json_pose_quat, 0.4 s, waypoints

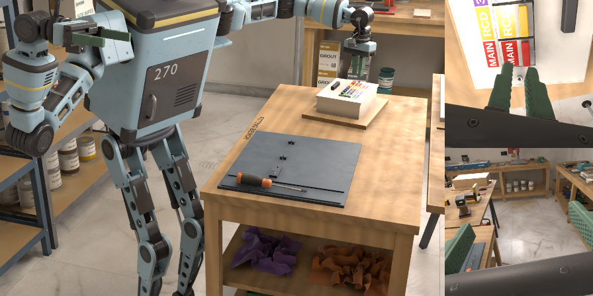R 372 -435 1333, 91 40 -7, 41 -90 15, 110. L 352 681 983, 1 0 -100, -100 6 -1, 16. Base. Camera 1457 -1217 1678, -62 65 -43, 73 69 -1
{"right": {"position": [0.372, -0.435, 1.333], "rotation": [0.091, -0.701, -0.204, -0.677], "gripper": 0.110}, "left": {"position": [0.352, 0.681, 0.983], "rotation": [0.003, -0.685, 0.729, -0.003], "gripper": 0.016}, "base": [0.000, 0.000, 0.000]}

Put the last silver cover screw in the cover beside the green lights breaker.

{"left": {"position": [0.383, 0.534, 0.988], "rotation": [0.001, -0.716, 0.698, -0.004]}}
